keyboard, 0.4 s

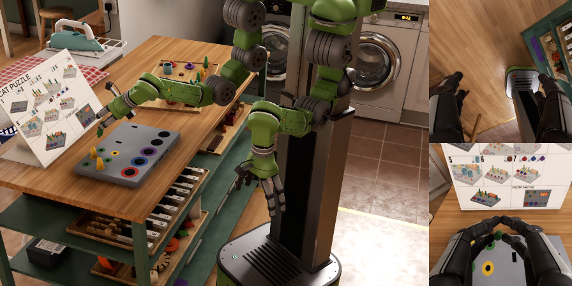R -391 883 1574, -73 63 26, 33 0 94, 0, tips 18 -7 146, 18 7 146, -18 9 146, -18 -19 146. L 132 889 1147, 0 100 0, -59 0 81, 126, tips 18 74 147, 18 -74 147, -18 -74 147, -18 74 147. Base. Camera 1016, 0 53 85, 100 -1 0

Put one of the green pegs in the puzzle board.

R> d15 r13 s32 k2 q11 l8 z19 thumb 0 -10 1 index 0 10 1 middle 0 7 2 ring 0 2 2
